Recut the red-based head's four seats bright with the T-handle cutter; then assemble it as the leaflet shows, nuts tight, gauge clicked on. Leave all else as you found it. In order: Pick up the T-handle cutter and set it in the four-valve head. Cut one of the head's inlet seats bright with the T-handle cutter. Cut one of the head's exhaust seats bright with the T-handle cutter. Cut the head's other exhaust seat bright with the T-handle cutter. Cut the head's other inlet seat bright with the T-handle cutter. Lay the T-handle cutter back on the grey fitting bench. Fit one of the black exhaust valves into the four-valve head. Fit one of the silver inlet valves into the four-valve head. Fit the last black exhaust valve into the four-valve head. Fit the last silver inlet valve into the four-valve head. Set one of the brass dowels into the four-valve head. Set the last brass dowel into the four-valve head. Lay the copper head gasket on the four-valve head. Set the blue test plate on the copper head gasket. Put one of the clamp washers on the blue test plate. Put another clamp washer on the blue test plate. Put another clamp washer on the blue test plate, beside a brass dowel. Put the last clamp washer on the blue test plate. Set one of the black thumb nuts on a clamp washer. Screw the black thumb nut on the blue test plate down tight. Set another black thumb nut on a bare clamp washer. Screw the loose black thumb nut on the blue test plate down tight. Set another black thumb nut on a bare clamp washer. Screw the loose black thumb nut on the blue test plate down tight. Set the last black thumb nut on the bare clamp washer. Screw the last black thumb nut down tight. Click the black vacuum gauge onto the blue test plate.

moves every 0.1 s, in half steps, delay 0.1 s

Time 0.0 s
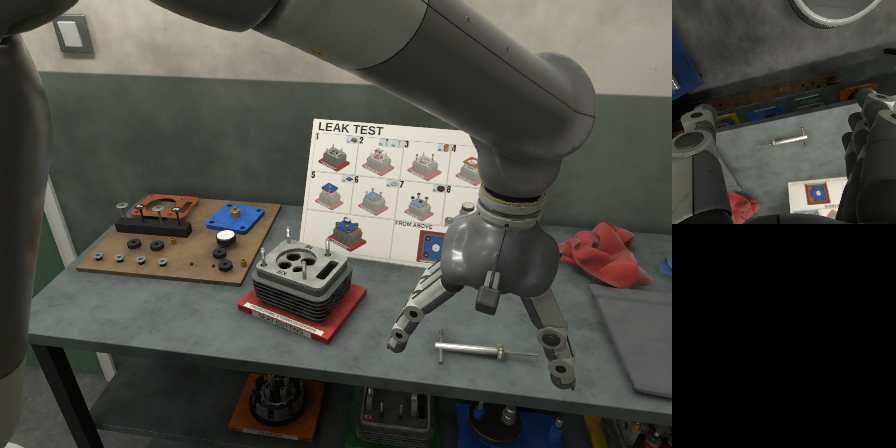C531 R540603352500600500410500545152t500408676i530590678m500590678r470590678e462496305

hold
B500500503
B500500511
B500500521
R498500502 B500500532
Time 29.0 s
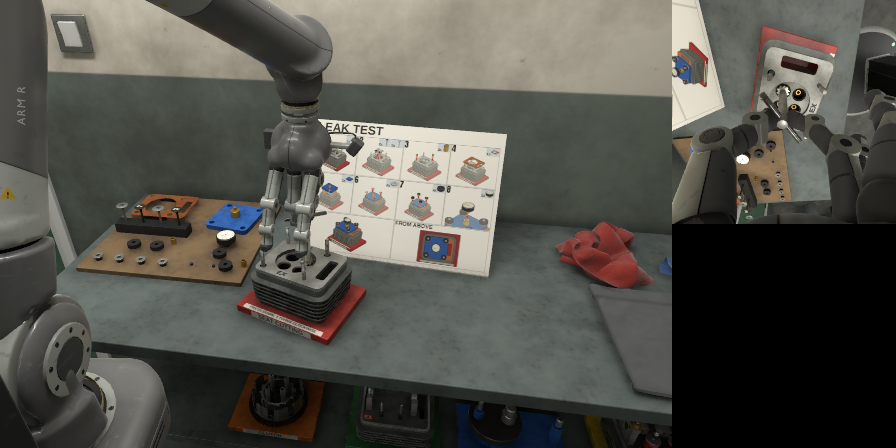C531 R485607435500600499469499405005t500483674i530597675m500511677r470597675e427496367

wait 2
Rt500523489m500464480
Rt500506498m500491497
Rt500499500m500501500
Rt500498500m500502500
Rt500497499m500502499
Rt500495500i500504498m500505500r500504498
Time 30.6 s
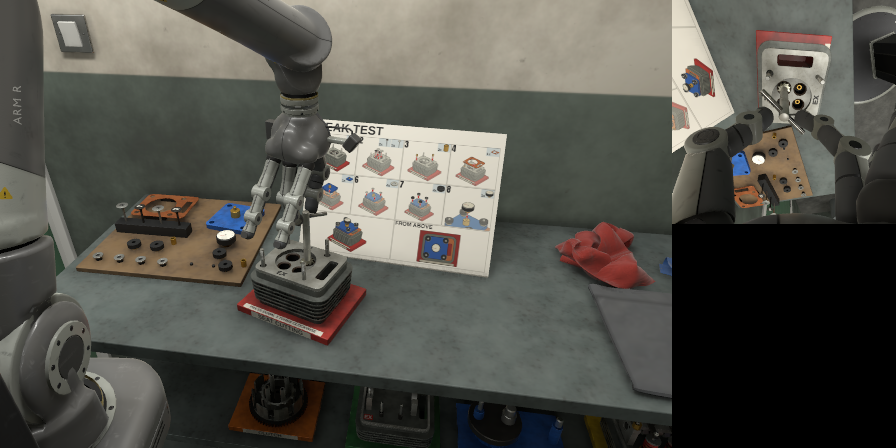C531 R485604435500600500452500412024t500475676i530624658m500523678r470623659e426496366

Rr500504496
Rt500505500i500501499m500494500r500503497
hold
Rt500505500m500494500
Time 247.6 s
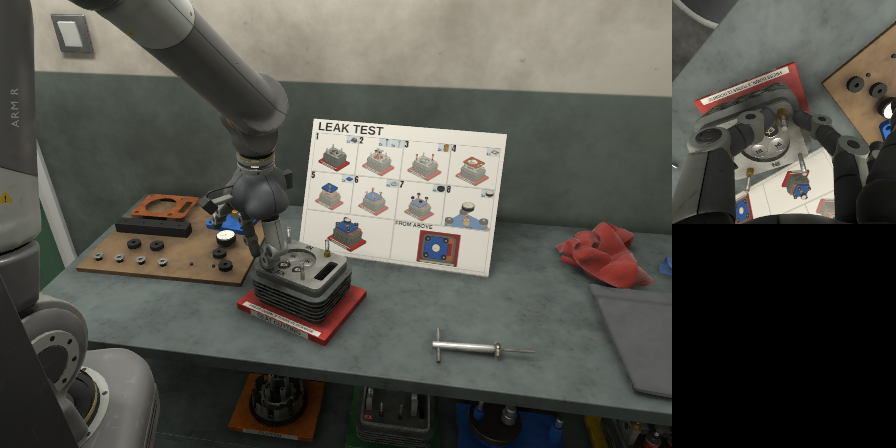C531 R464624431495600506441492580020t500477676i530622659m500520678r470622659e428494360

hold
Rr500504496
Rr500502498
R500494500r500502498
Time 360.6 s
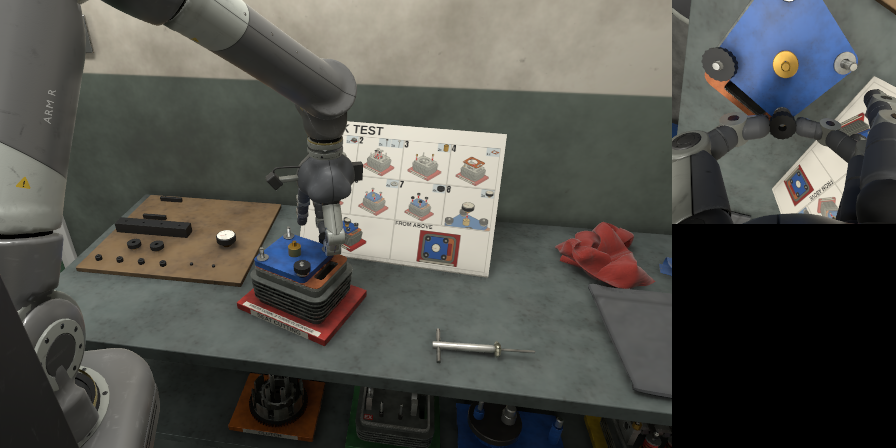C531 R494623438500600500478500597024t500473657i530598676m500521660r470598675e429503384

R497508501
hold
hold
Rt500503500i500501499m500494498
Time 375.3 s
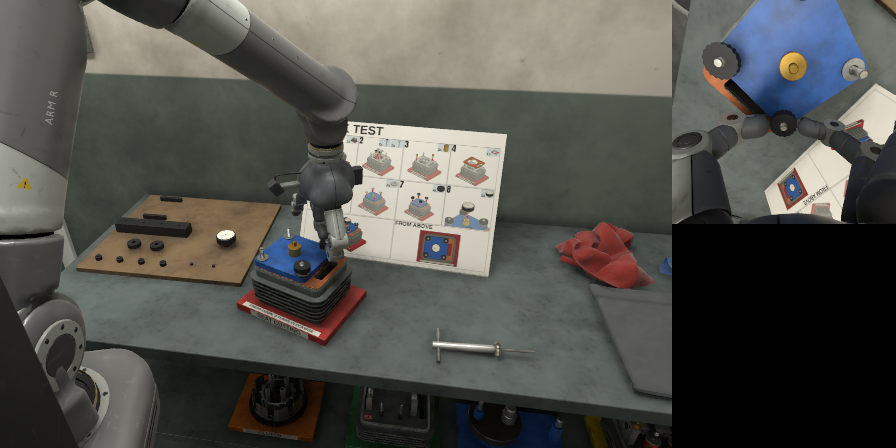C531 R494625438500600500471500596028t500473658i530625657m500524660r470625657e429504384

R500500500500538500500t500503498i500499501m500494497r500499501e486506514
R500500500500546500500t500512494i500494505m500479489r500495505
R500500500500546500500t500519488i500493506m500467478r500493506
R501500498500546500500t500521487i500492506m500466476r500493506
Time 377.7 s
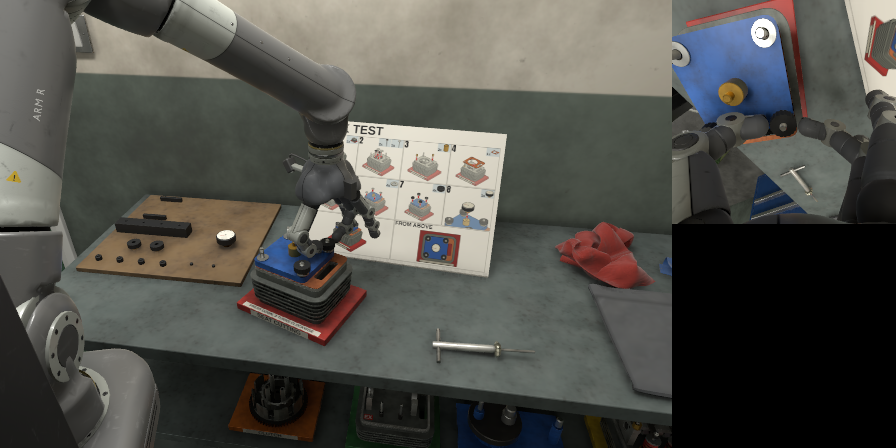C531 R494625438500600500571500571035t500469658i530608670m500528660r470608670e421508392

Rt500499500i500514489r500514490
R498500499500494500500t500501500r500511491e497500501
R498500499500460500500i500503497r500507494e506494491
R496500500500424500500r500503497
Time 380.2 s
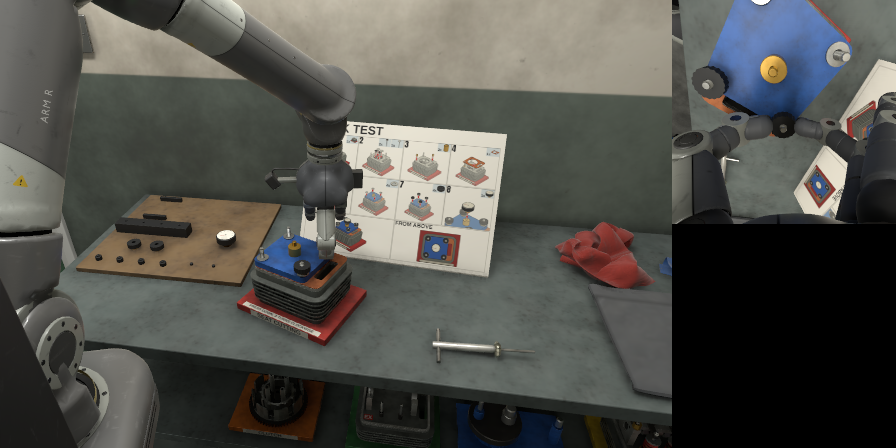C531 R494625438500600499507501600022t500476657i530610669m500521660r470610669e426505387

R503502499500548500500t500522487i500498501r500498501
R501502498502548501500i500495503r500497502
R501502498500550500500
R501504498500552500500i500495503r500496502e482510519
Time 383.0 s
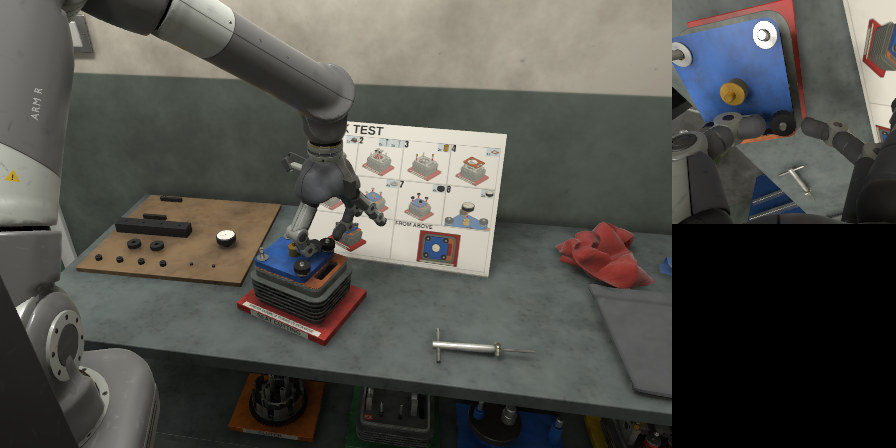C531 R494624438500600500570500571037t500468658i530622659m500529660r470622659e421508392

Rt500501500r500504496
R500500500500498500500i500501499r500502498
R498502499500470500500r500502498
R498504499500432500500r500503497
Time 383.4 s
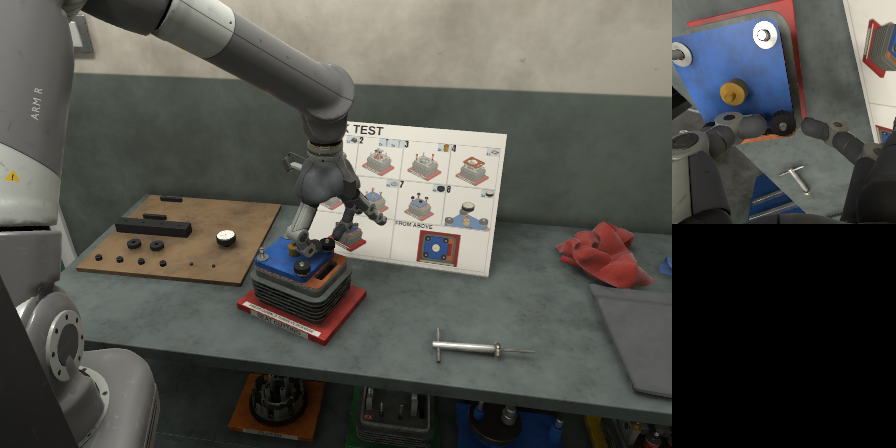C531 R494624438500600500570500572036t500469658i530624658m500529660r470623659e421508392

R499502497500412500500
R501500498500406500500
R500500500500406500500
R500500500500408500500
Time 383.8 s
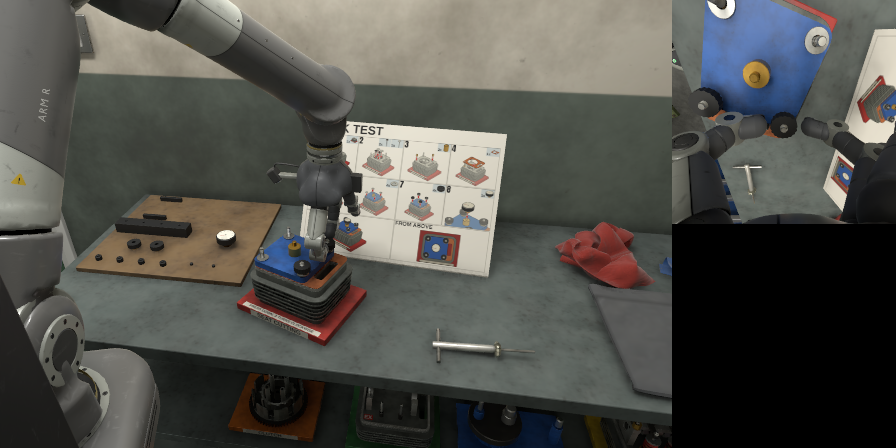C531 R494625438500600500507500600036t500469658i530625657m500529660r470622659e427504386

R500500500500438500500
hold
R499500502500498500500
hold
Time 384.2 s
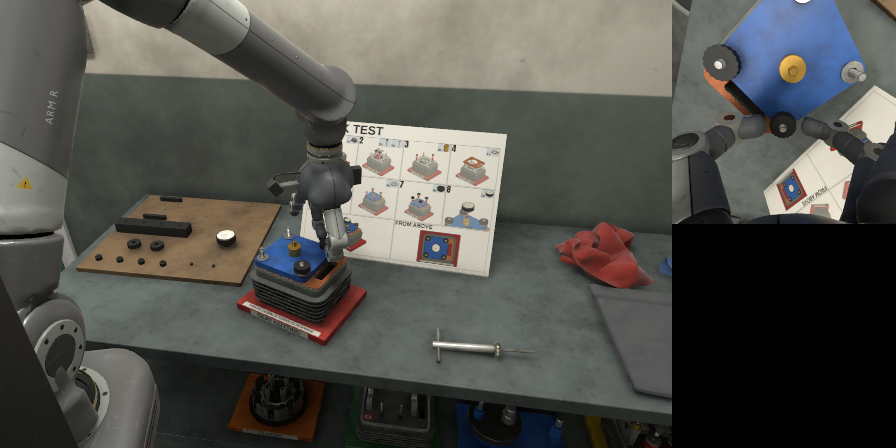C531 R494625438500600500470500595036t500469658i530625657m500529660r470622659e429504384

Rt500502500m500497500r500503498
R501500498t500505500m500495500
R503500499m500495500
Rt500504500m500495500
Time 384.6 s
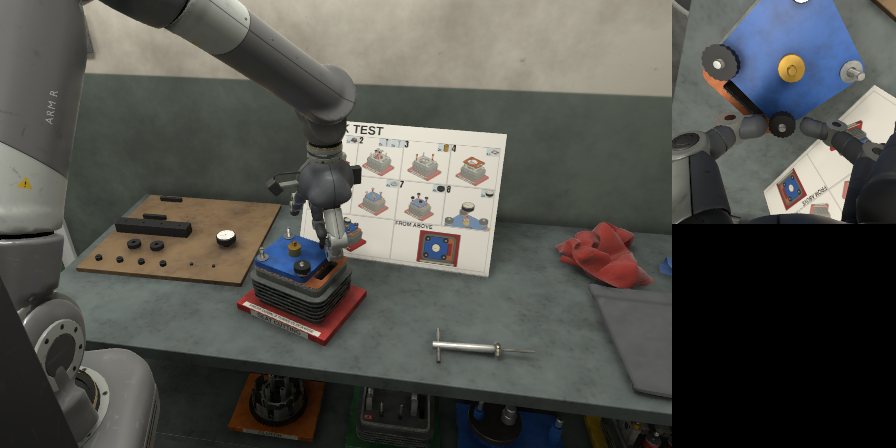C531 R494625438500600500471500596032t500471658i530625657m500527660r470623658e429504384

Rt500498500m500495500
R500500500m500498500
Rt500505497i500498502m500489494r500498502
R501500498500516500500t500515492i500493506m500476485r500493506e491504507
R501500498500536500500t500523487i500493506m500466475r500493506
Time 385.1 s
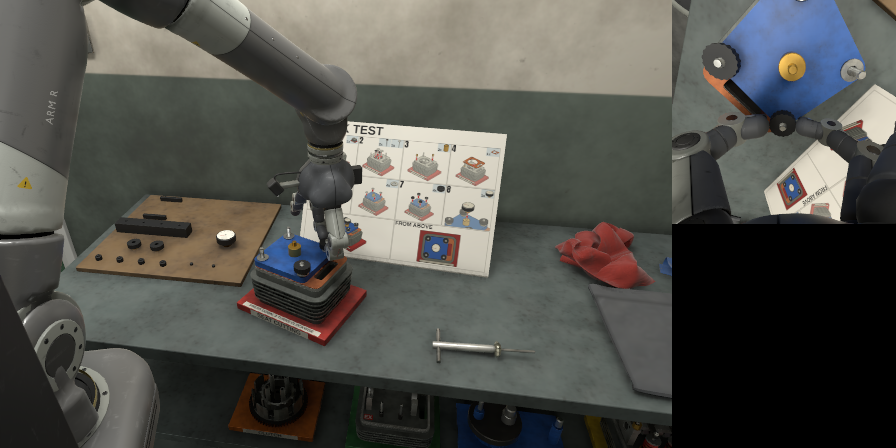C531 R494625438500600500472500596024t500473657i530624658m500521660r470624658e429504385

R501498498500546500500i500492506m500467477r500492506
R501498498500548500500t500522488i500492506m500465476r500492506
R499500497500548500500i500492506r500492506
R501500498500550500500t500522488i500492505r500492505
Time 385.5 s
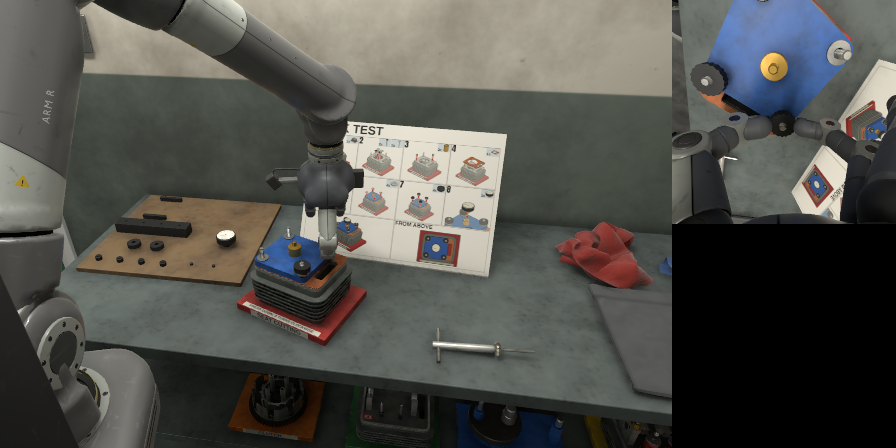C531 R494625438500600500500500600023t500475657i530615664m500521659r470615664e427505387

R503502497500550500500i500492505r500492505
R503502497500550500500i500492505r500492505
R501502496500550500500i500492505r500492505
R503504497500550500500i500492504r500492505
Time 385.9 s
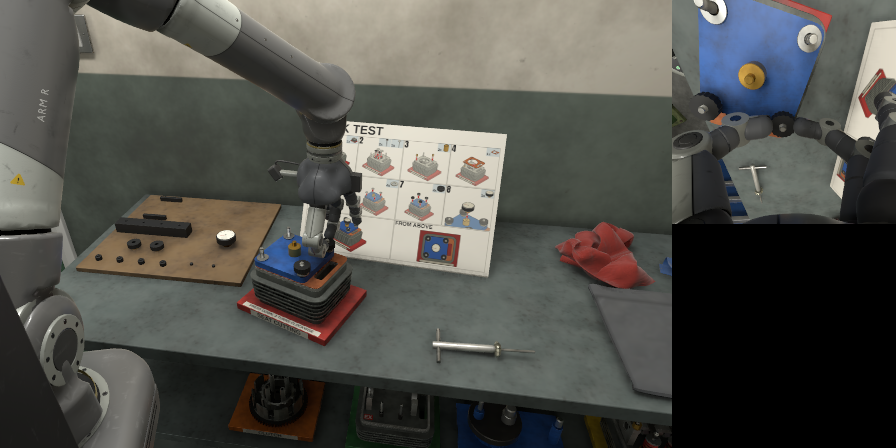C531 R494624438500600500535500594022t500476657i530606671m500521660r470606671e424506389

R504504495500550500500
R507504494500550500500e484510517
R507504492500536500500i500496502r500499500e488508514
hold
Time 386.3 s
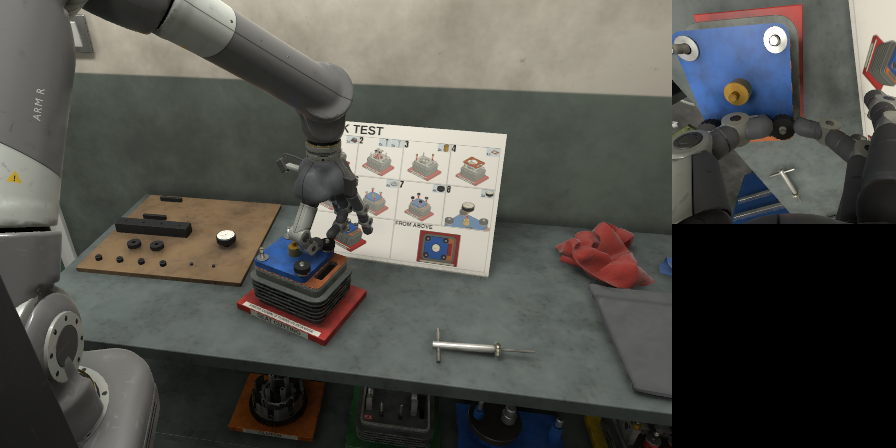C531 R493624439499600500565500576022t500476657i530598675m500521660r470598676e421507391

R509504488500506500500
Ri500499500r500498500
R501500498500500500500
hold
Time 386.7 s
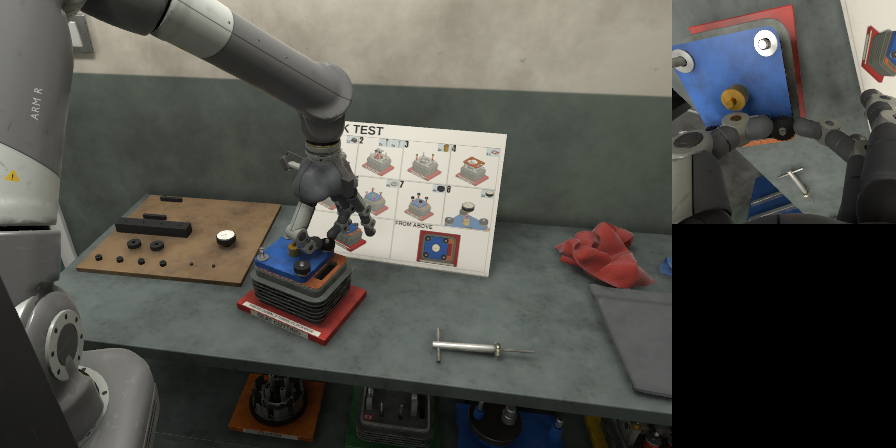C531 R493624439500600501569500572021t500476657i530594677m500520660r470597675e421508392

hold
hold
R500500500500500500500
hold
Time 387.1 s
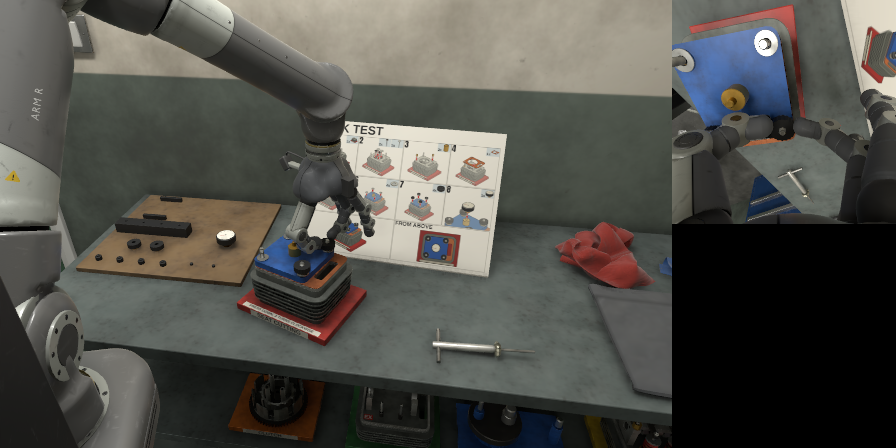C531 R493624439499600500569500573021t500476657i530594676m500520660r470595676e421508392

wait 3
Rt500513494m500478488
R500500500t500501499m500497499
Rt500499500m500501500
Rt500497500m500503500
Rt500496500m500504500
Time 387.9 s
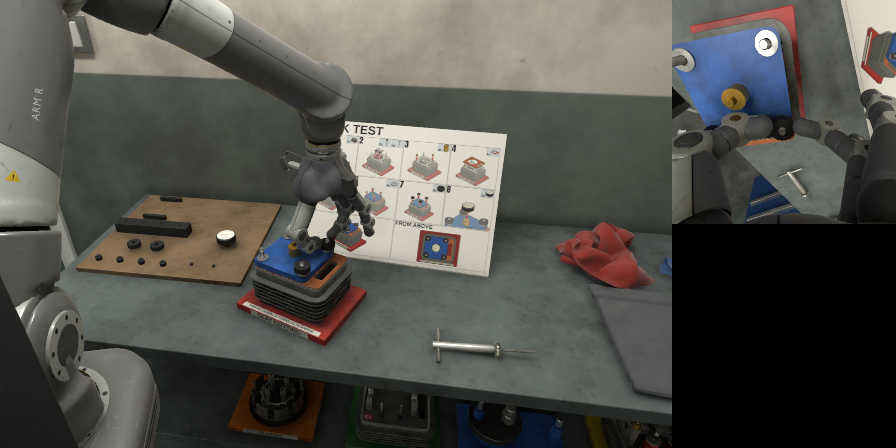C531 R493624439499600501569500573022t500475657i530594676m500521660r470595676e421508392

Rt500492501i500507497m500508500r500507497
Rt500492500i500516491m500509500r500515492
Ri500517491r500517490
Rt500497500i500516490r500516490
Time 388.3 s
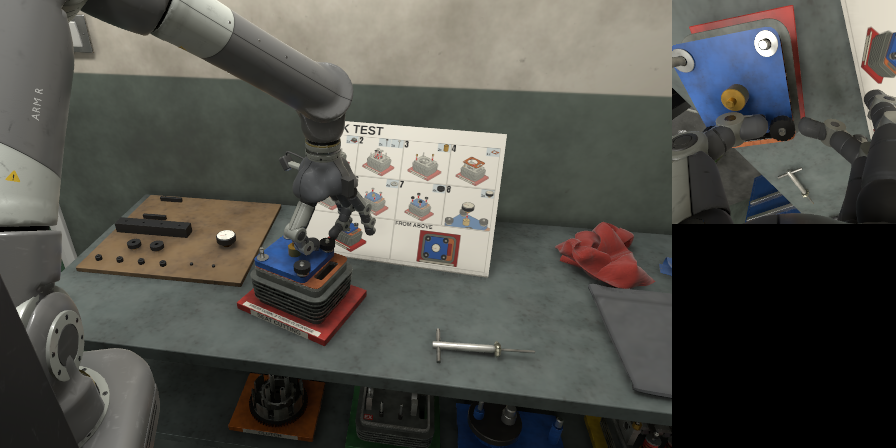C531 R493624439500600501569500573035t500469658i530601673m500527660r470602673e421508392

Ri500514490r500513491
R503496497500502500500i500512491r500511492
R506486490500504500500r500508494
R499472493500506500500i500504496
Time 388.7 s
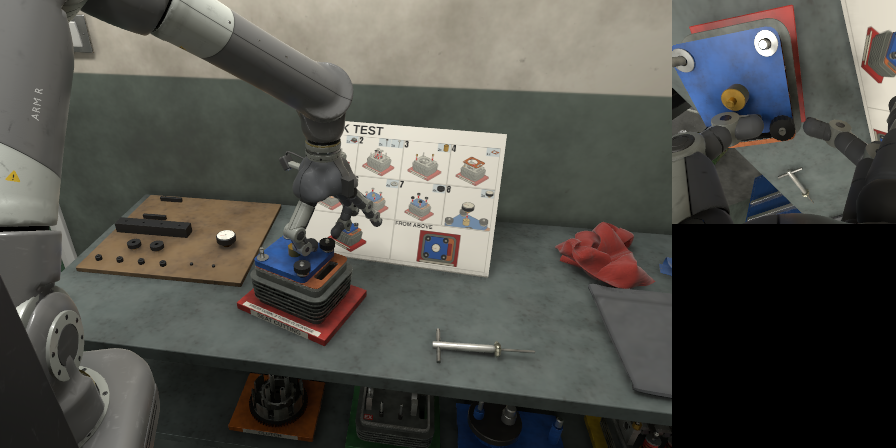C531 R494624439500600500570500572042t500466657i530622659m500531660r470622660e421507391

R474458505500510500500
R445456519498516499500i500501499r500501499
R414468532498522499500i500503497
R396484540500528500500i500503497
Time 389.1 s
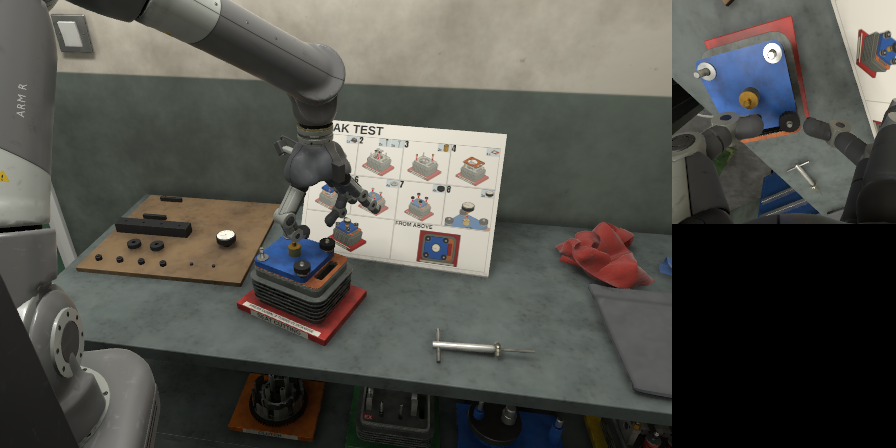C531 R486615441500600500576500564042t500466658i530621661m500531660r470623658e413503385

R389494542500534500500i500505496r500502498
R389500542500538500500e433504495
R389502542499540502500i500505496
R386502543499542502500i500504497
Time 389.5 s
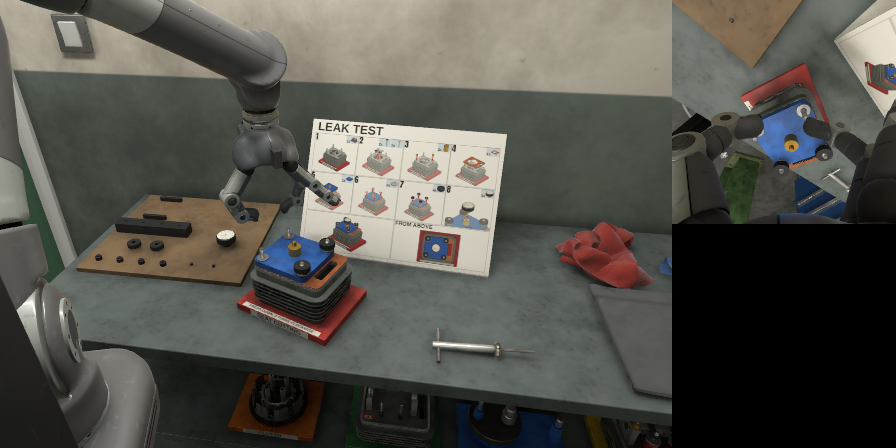C531 R461614450501600501591499542042t500466658i530623659m500531660r470623659e399504383

R387500541499544502500i500502498
R386500543500546500500
R386502543500546500500
R389502542499546502500e427534505
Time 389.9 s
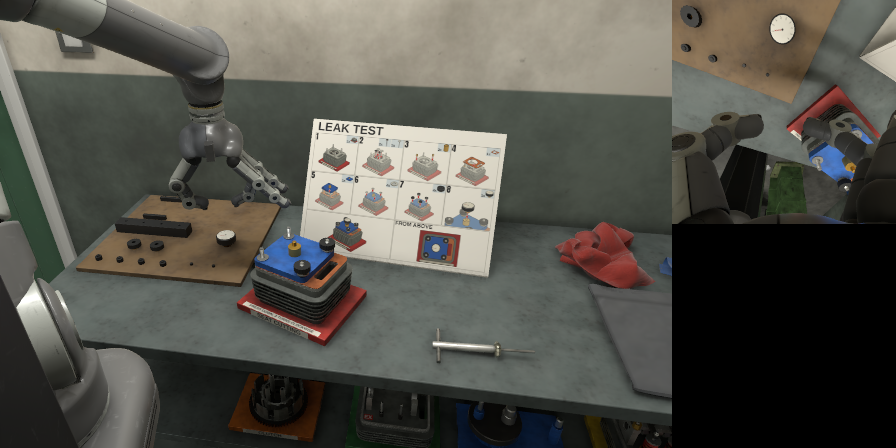C531 R436614459501600500600499509042t500466658i530623658m500531660r470623659e384508383

R389502542501546503500
R389502542502546501500
R389502542500544500500
R390512542499542502500
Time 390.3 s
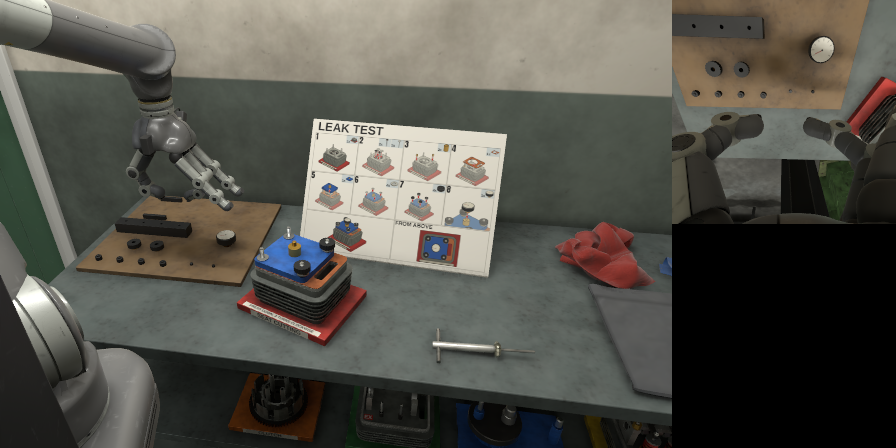C531 R411614468501600500596499473042t500466658i530623659m500531660r470623659e368517384

R396528540501540503500
R409550535502536501500
R427578527502532501500
R452592517502528501500e454570523
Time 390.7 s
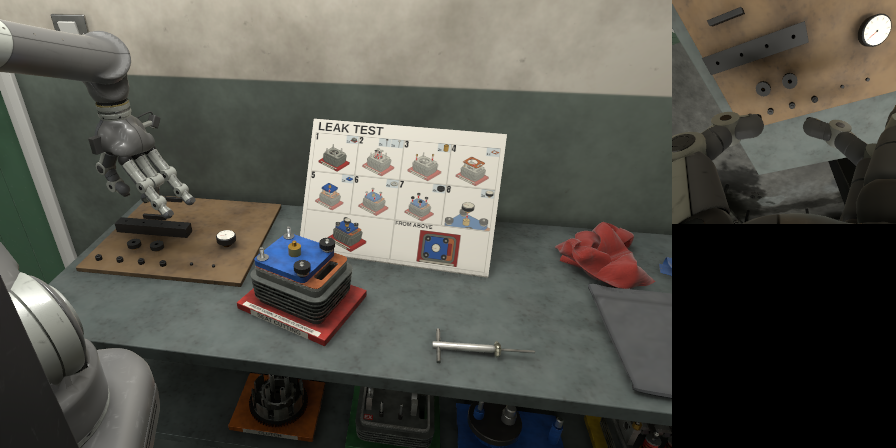C531 R391620476501600500586499449042t500466658i530623659m500531660r470623659e358527386

R477588510501522503500
R492570503501514503500r500503497
R502548501502506501500
R503528499500502500500
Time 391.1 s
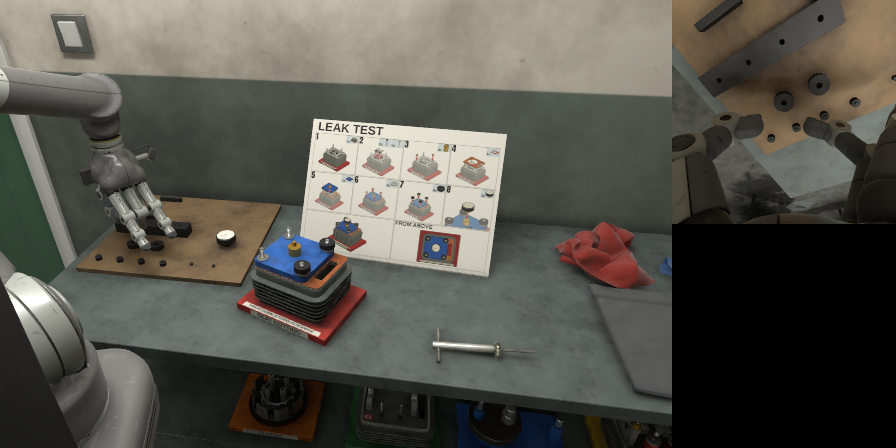C531 R384640478500600500576500434042t500466658i530623659m500531660r470623659e351541391

hold
hold
hold
hold
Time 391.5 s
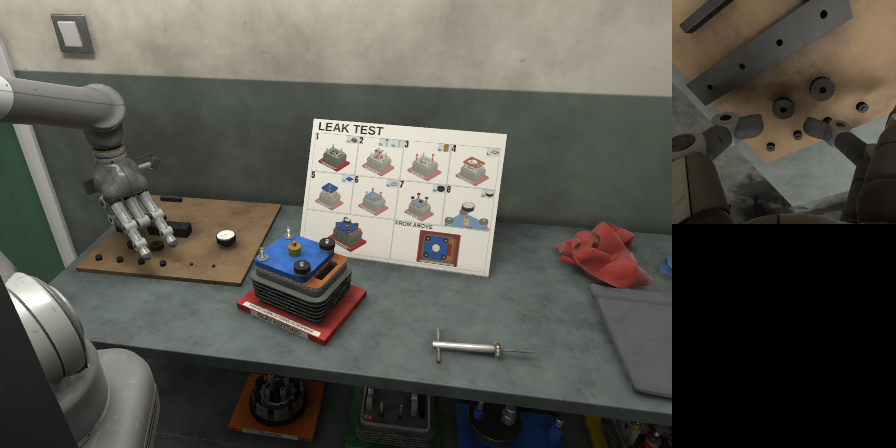C531 R384642478500600500575500434042t500466658i530623659m500531660r470622659e350541391

Re504492500
Re522472500
R502500501e538456502
Re543454504
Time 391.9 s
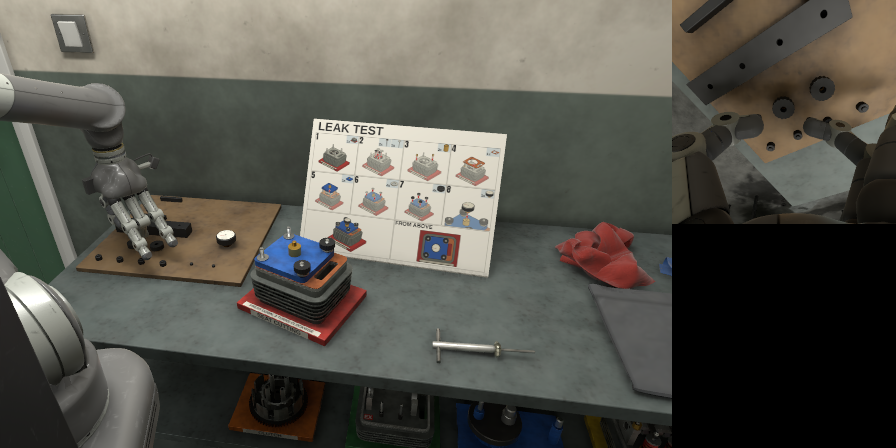C531 R384642478500600500575500434042t500466658i530623659m500531660r470622659e355536392

Re545456505
R498498499e544460503
Re546462503
Re545466505
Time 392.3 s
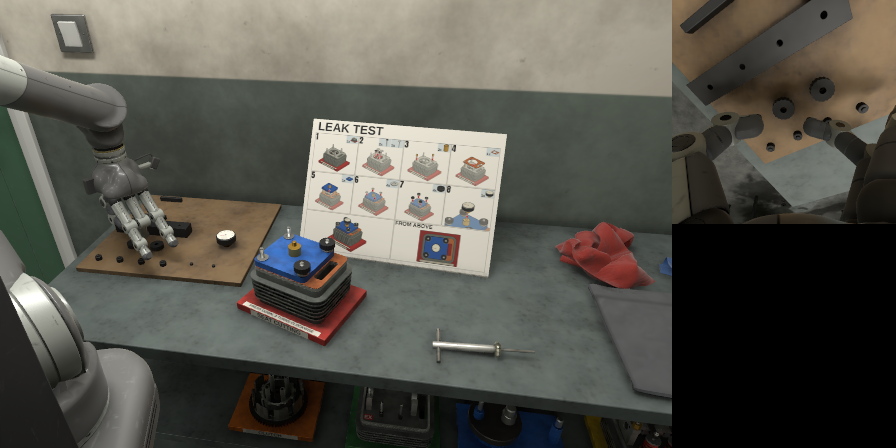C531 R384642478500600500575500434042t500466658i530623659m500531660r470622659e365527393

Re545470507
Re545474507
Re545476505
R500500500e545480507
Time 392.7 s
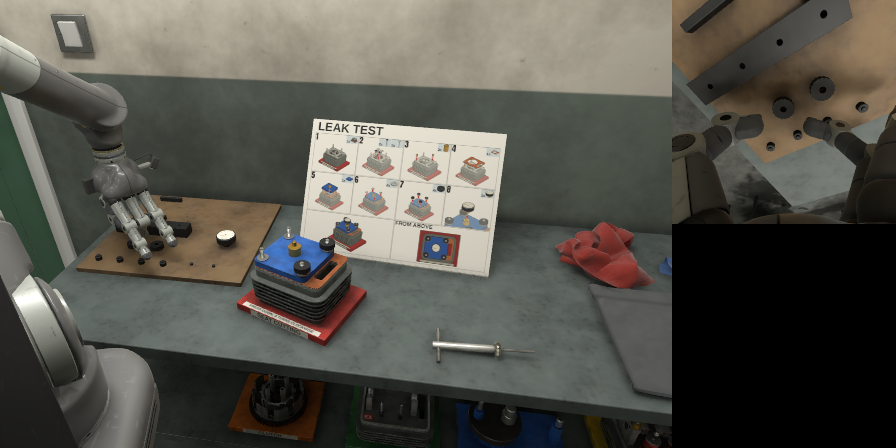C531 R384642478500600500575500434042t500466658i530623659m500531660r470622659e375521395

Re545480507
R502500501e545482507
Re545486507
hold
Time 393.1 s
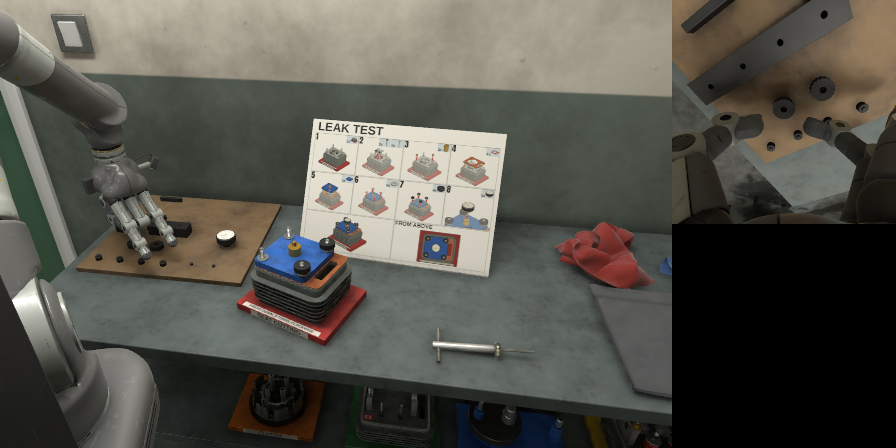C531 R384642478500600500575499434042t500466658i530623659m500531660r470622659e384518397

hold
hold
R500508500502502501500
R501518498
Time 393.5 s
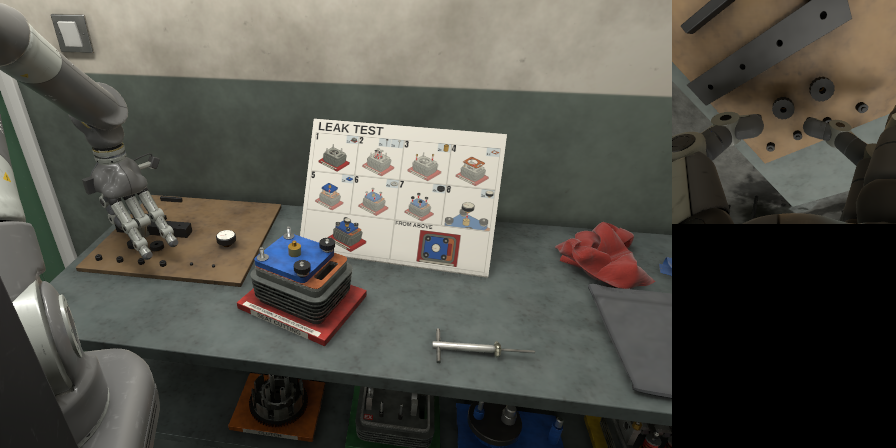C531 R384642478500600500575500434042t500466658i530623659m500531660r470622659e385518397

R501532498
R501542498
R500536500
R500524500
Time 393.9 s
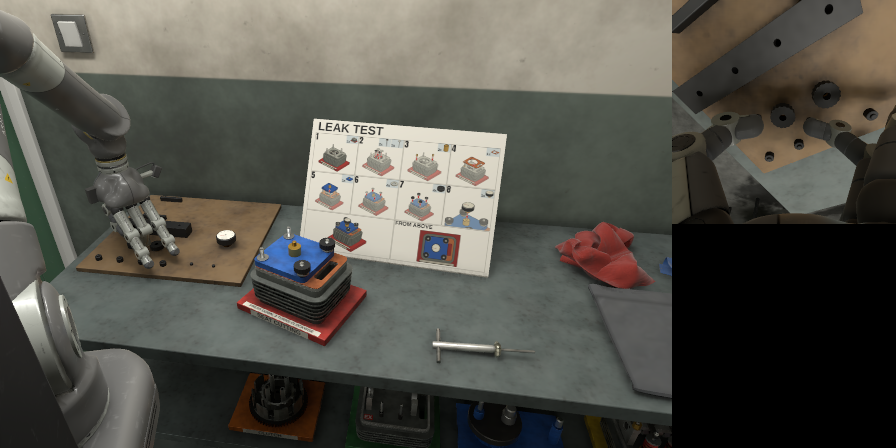C531 R384650478500600500575500434042t500466658i530623659m500531660r470622659e384521400

R500510500
R498504499
hold
hold
